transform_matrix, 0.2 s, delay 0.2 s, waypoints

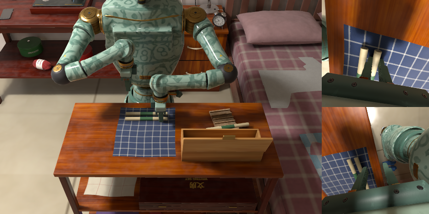R 289 -70 121, -1 0 -100, -100 1 1, 40. L 401 85 17, 1 0 -100, 100 0 1, 17. Base. Camera 1443 115 1090, -72 -2 -69, -2 100 -1
right matrix: -0.006 -1.000 -0.005 0.289 -1.000 0.006 -0.004 -0.070 0.004 0.005 -1.000 0.121; gripper: 0.040
left matrix: -0.003 1.000 0.009 0.401 1.000 0.003 0.001 0.085 0.001 0.009 -1.000 0.017; gripper: 0.017
base: 0.000 0.000 0.000

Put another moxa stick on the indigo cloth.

right matrix: -0.003 -1.000 -0.002 0.289 -1.000 0.003 -0.004 -0.070 0.004 0.002 -1.000 0.121
left matrix: 0.006 1.000 0.008 0.402 1.000 -0.006 0.001 0.085 0.002 0.008 -1.000 0.015; gripper: 0.027
